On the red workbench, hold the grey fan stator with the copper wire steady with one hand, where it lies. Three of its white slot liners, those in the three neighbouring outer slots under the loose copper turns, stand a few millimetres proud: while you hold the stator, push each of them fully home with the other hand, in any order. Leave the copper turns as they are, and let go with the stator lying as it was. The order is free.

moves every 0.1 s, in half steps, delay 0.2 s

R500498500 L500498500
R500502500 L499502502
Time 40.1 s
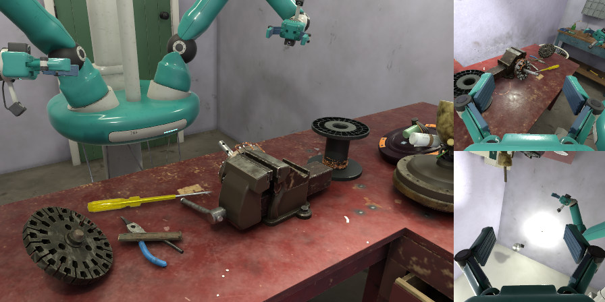C525 R415546454597507522477531592096e350492493 L542538538466510407407486533096e507488606

R499510502e500514500 L499510502e500514500
R499524502e499526502 L499524502e500528500
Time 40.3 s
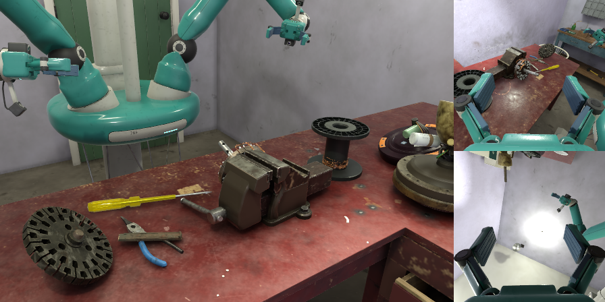C525 R415546454597507522477531592096e350492493 L542538538466510407407486533096e507488606

R500536500e500538500 L500536500e500538500
R500544500e500544496 L500544500e503544499
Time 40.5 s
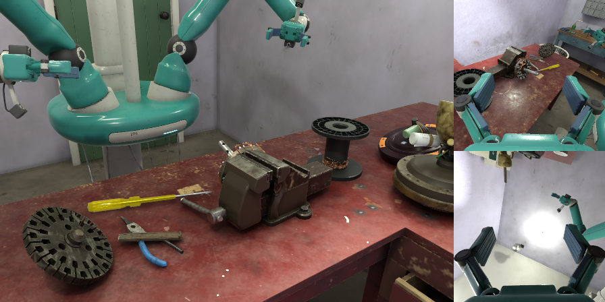C525 R415548454597507522477531592096e350493493 L542540538466510407407486533096e507489606

R500550500e499548493 L500552500e505548498
R499546502e499546497 L500546500e504546500
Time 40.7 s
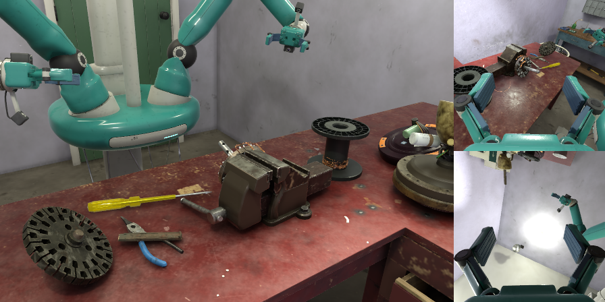C525 R415552454597507522477531592096e350497493 L542545538466510407407486533096e507493606

R499540502e500544500 L499540502e500542500
R499538502e500542500 L499538502e500542500
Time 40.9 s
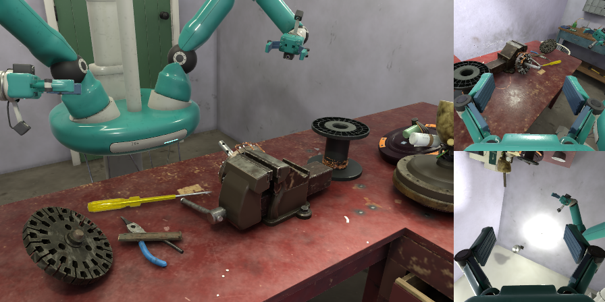C525 R415558454597507522477531592096e350502492 L542551538466510407407486533096e508498606

R500540500e501542498 L499540502e500542500
R500540500e501542498 L500540500e500542500
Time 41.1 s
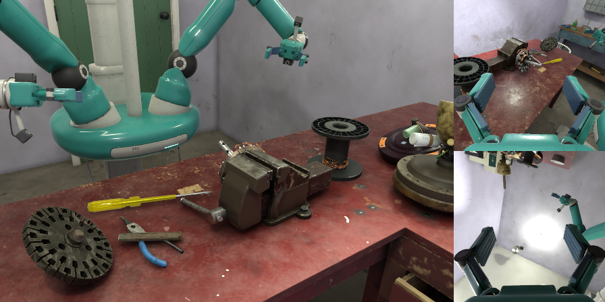C525 R415562454597507522477531592096e350507492 L542555538466510407407486533096e508503606

R500538500e500542500 L500536500e500542500
R499538502e500542500 L500538500e500542500
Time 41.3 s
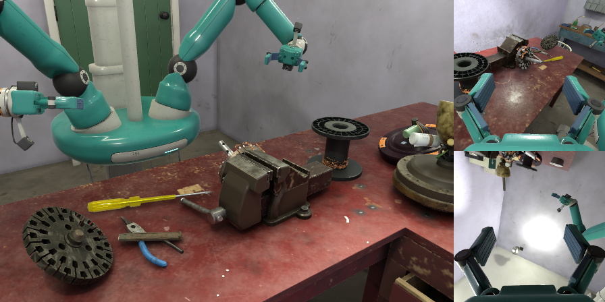C525 R415567454597507522477531592096e350511492 L542560538466510407407486533096e508507606

R499538502e500542500 L500538500e500542500
R500538500e500542500 L500540500e500542500
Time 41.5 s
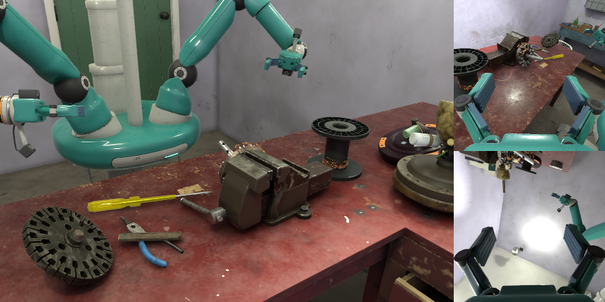C525 R415571454597507522477531592096e350516492 L542564538466510407407486533096e508512606

R500540500e500542500 L499540502e500542500
R500540500e500542500 L499540502e500542500
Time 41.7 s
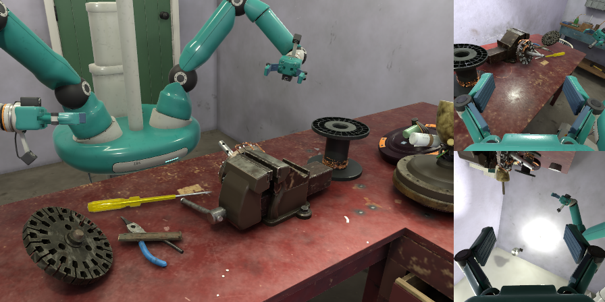C525 R415576454597507522477531592096e350520492 L542569538466510407407486533096e508516606

R499536502e499542502 L499536502e497540501
R500526500e501538507 L500526500e493538501
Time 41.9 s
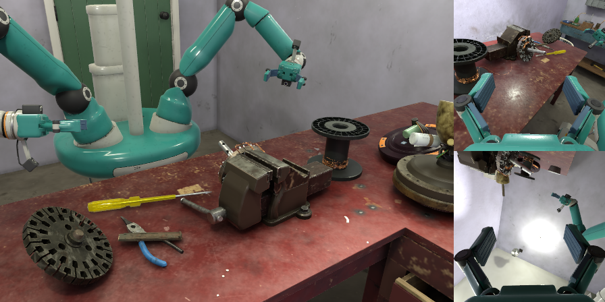C525 R415580454597507522477531592096e350525492 L542573538466510407407486533096e508521606

R500514500e501524507 L500514500e493524501
hold
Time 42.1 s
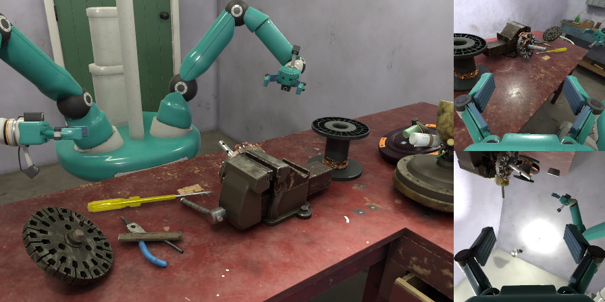C525 R415584454597507522477530592096e350529492 L542577538466510407407486533096e508525606

hold
hold
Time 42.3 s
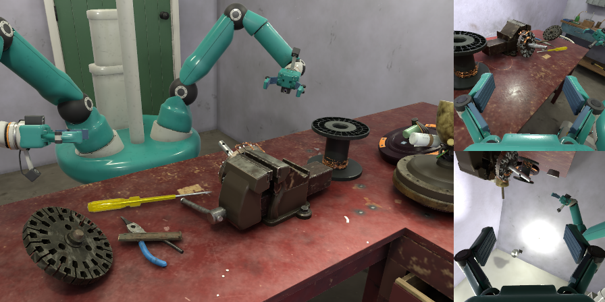C525 R415585454597507522477531592096e350532493 L542578538466510407407486533096e507528606

hold
hold
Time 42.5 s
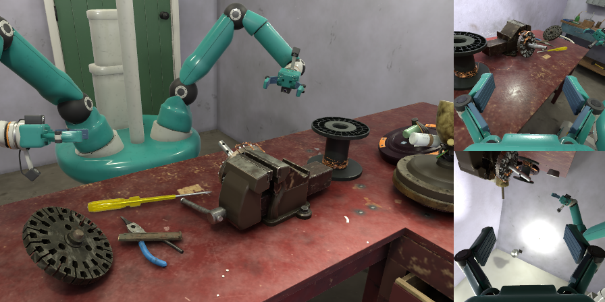C525 R415585454597507522477531592096e350532493 L542578538466510407407486533096e507528606

R512500504490500502494 L490500485509502482486
R528500506480498503489 L480500469519504465473
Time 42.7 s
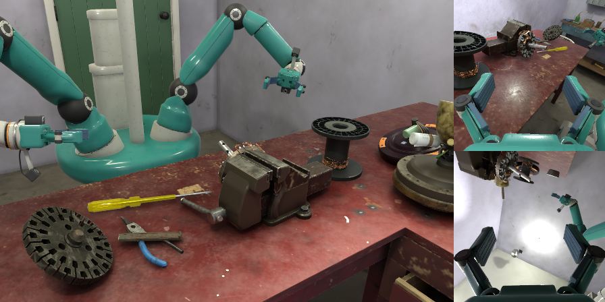C525 R415585454597507522477531592096e350532493 L542578538466510407407486533096e507528606

R544500510475498505500 L472496454524506459500
R554502513472498506484 L468496445524506459460
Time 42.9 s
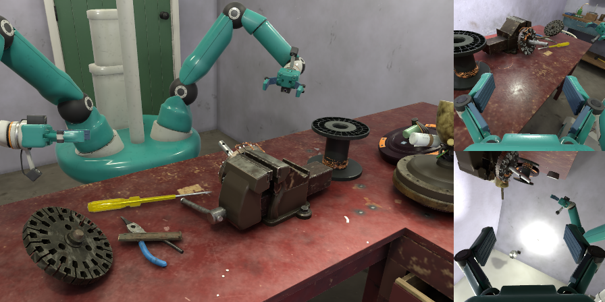C525 R417586454597509522477535591096e351532493 L541579536466517408406492533096e506527606

R564502516468498505500 L461494436525504457465
R569502514465496506494 L454490428525504457463
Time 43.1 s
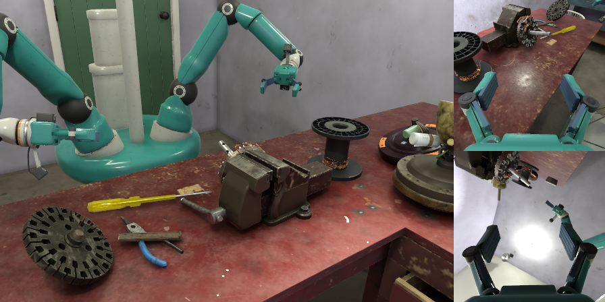C525 R422586455597513521475543587083e352530494 L538578530467530410406504535084e501524605

R577502516465496506500 L447486420525506457500
R584502517462498507493 L446486415524506459478
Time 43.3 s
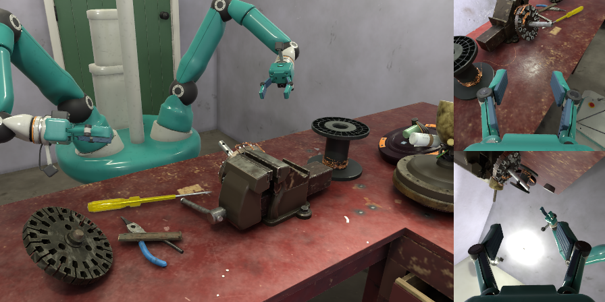C525 R429587457596517521473553581077e355529495 L534578523472543414409515538057e495521605

R587504519460498506500 L443484411520504463500
R589506520460498508493 L441480410516502470478
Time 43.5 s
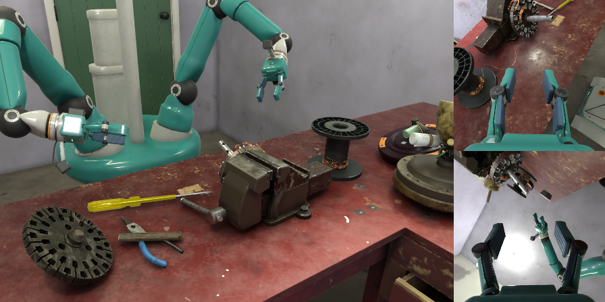C525 R438587458596522520471562573072e358528496 L528577514477555420413525542040e491519605

R592508519460496508500 L441482407513502475500
R592508519460496508494 L442484404512502477478
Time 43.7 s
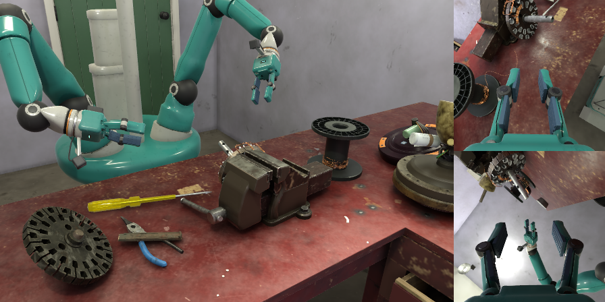C525 R447588460595527517469571563065e361526497 L522575505484563424417533545026e489518604

R588510517460498506500 L444490405511502479500
R585512515460498506500 L446494406510502481500
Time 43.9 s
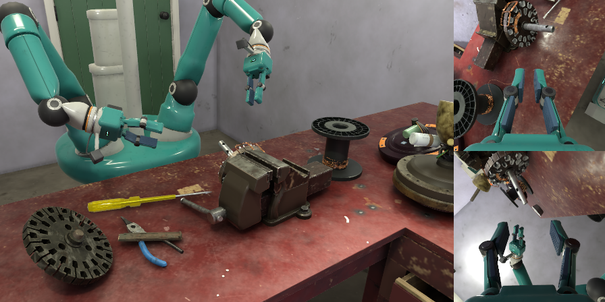C525 R457589463594532514465579551060e365525498 L516574495489568428421538548012e489518600

R581514514463498505500 L452500411510504481500
R576514511463498505500 L460508418511504479500
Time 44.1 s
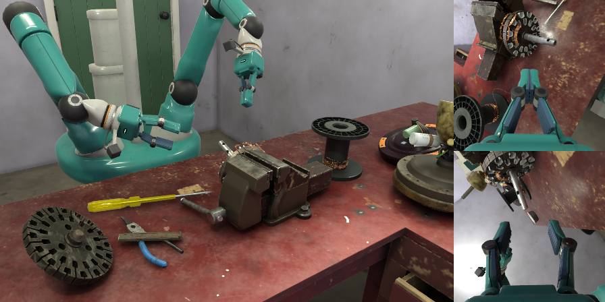C525 R466590464593536510463584539056e370525498 L510573485494572431424542550000e490518594

R566514508466498505500 L470516428512502477500
R558512506470498505500 L477520436513502475500
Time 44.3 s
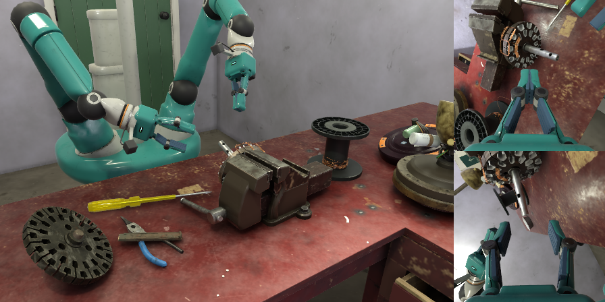C525 R475592466592539506461588527056e375525497 L506573475499575434428545553000e490519585

R548512503473498504500 L486520450514504473500
R535510503478498504500 L492518464513504475500
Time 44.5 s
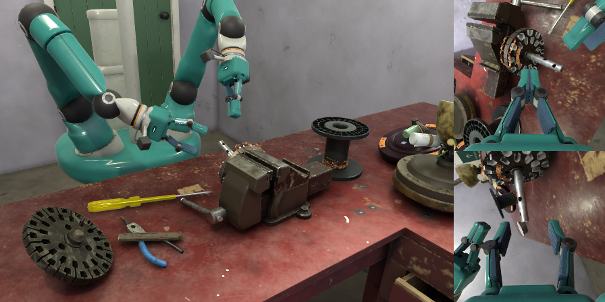C525 R482593466591541502459590515056e380525497 L503575468505578438433549556000e489520577

R519504503487500502500 L497510480508502484500
R506498501495500502500
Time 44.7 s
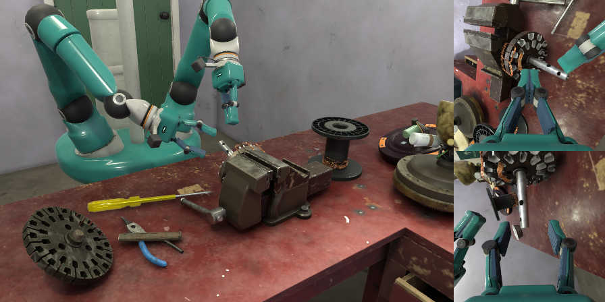C525 R487595467590543499457590506056e384526496 L502578463512581442439552560000e487521569

hold
hold
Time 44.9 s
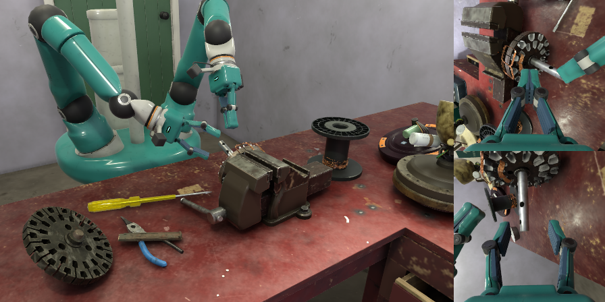C525 R488596467590544497456590503056e386526496 L501579461515582444441553561000e486523565

hold
hold
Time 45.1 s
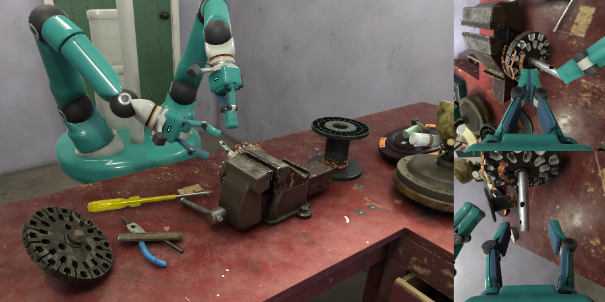C525 R488596467590544497456590502056e386526496 L501579461515582444441553561000e486523565

R497494501 L499496502
L498496504
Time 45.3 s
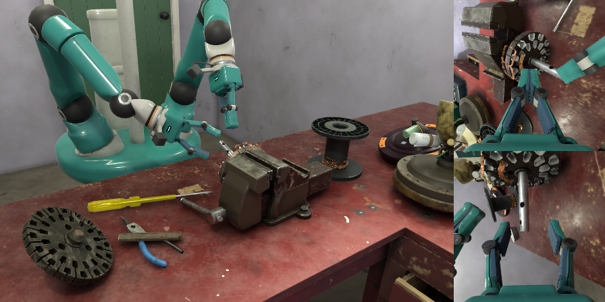C525 R488596467590544497456590503056e386526496 L501579461515582444441553561000e486523565

hold
hold
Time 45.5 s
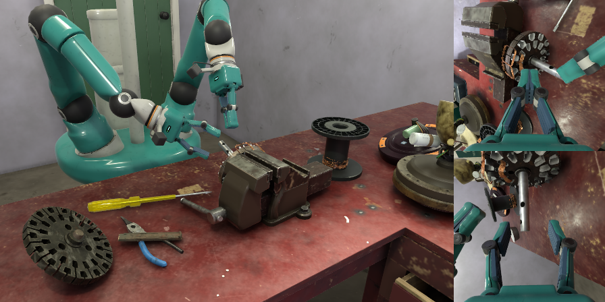C525 R488595467590544497456590503056e386526496 L501579461515582444441553561000e486523565

hold
R513500500500500500494 L497502494
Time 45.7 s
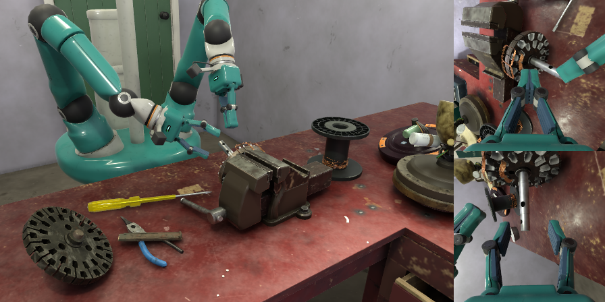C525 R488595467590544497456590503056e385526497 L501579461515581444441553561000e486522565

R528504499500500500488 L493508487
R539510498 L491514479
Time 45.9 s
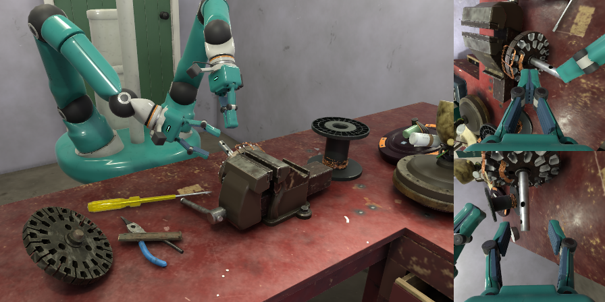C525 R488595467590544497456590503056e385526497 L501579461515581444441553561000e486522565

R544512498498502499483 L490516476
R539512498 L488516476498500499500
